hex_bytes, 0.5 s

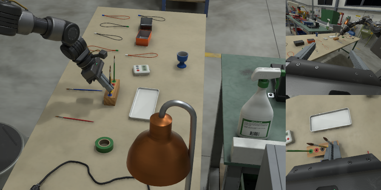R -111 945 1375, 60 80 -6, -10 0 -99, 4. L -481 759 2112, 58 7 -81, -81 2 -58, 110. Camera 1020, 1 58 81, 100 -2 0

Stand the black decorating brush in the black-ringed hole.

8F580261D800800800FFF800800800800800800000
